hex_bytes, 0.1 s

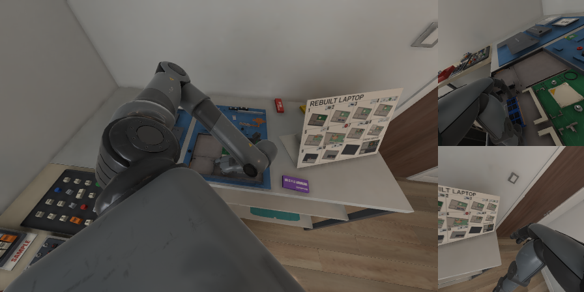R 555 231 109, 0 100 0, 74 0 68, 96, tips 17 -13 122, 29 106 123, 6 107 125, -18 107 121. L 43 581 298, 4 98 18, 100 -4 1, 36, tips 18 -11 114, 27 -82 114, 6 -45 63, -14 -43 56. Base. Head 48 55. Camera 606, 0 82 58, 100 0 0

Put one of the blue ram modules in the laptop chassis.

8008008008008008000008008008008008008008008008008008008007FF8027F4800800800C6C80184C80C80D7BF80D800800800800800800800800800800800
